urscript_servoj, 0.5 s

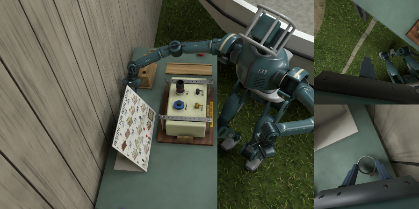R joints 78 57 -102 30 -51 62 -67, 547 -594 30, 35 20 -92, 49 -87 0, 51. L joints 120 53 -106 84 -73 100 0, 491 331 291, -1 0 -100, -51 -86 0, 0. Torso joints 307. Base. Camera 1258 589 1593, -39 -50 -78, -73 68 -8
servoj([1.3645, 0.9993, -1.7804, 0.5273, -0.8941, 1.0887, -1.1685]) # right
rq_move(136) # right
servoj([2.1004, 0.9187, -1.8520, 1.4687, -1.2676, 1.7521, -0.0078]) # left
rq_move(255) # left
set_torso([0.307])
set_base([0.000, 0.000, 0.0000])

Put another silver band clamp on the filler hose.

servoj([1.6357, 1.2691, -1.8443, 1.2105, -1.1805, 1.0659, -0.7789]) # right
rq_move(148) # right
set_base([0.000, 0.000, 0.0003])
